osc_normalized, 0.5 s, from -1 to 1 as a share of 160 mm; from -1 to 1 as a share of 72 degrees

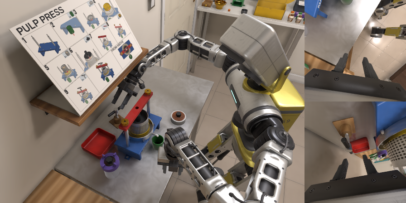R 599 -129 138, 51 57 -65, -75 66 0, 45. L 363 217 127, 0 -1 -100, -99 15 -1, 45. Base. Camera 439 612 894, -1 -71 -71, -100 2 -1

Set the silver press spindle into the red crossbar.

[0.151, 0.058, -0.015, 0.018, -0.012, -0.015, 0.18, -0.022, 0.017, -0.027, 0.000, 0.000, 0.000, 0.17, 0.000, 0.000, 0.000]
